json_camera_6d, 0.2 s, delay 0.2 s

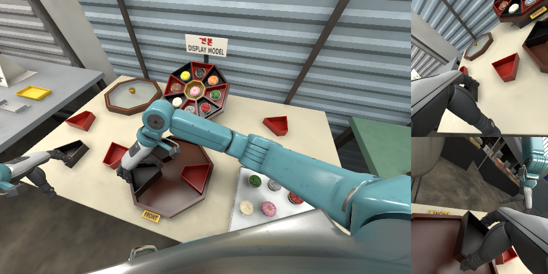R -199 115 473, 0 61 79, -89 37 -28, 87, tips 15 -3 125, 21 99 126, 4 99 125. L -459 121 452, 0 61 79, 17 78 -60, 96, tips 15 12 123, 21 -106 124, 4 -106 125. Base. Head -13 53. Camera 535, 0 -61 -79
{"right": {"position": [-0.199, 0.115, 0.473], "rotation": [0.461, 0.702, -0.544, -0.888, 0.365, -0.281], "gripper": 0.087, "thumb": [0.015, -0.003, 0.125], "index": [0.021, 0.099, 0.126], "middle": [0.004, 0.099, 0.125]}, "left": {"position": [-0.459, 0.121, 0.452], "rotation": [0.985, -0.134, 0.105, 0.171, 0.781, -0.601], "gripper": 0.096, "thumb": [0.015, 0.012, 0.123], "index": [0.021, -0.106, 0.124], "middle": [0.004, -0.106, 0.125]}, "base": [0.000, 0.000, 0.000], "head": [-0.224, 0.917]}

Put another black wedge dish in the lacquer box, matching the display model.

{"right": {"position": [-0.211, 0.117, 0.472], "rotation": [0.466, 0.700, -0.541, -0.885, 0.368, -0.286], "gripper": 0.072, "thumb": [0.016, 0.028, 0.125], "index": [0.021, 0.077, 0.127], "middle": [0.004, 0.088, 0.125]}, "left": {"position": [-0.459, 0.121, 0.453], "rotation": [0.985, -0.134, 0.105, 0.171, 0.781, -0.600], "gripper": 0.096, "thumb": [0.015, 0.012, 0.123], "index": [0.021, -0.106, 0.124], "middle": [0.004, -0.106, 0.125]}, "base": [0.000, 0.000, 0.000], "head": [-0.224, 0.917]}
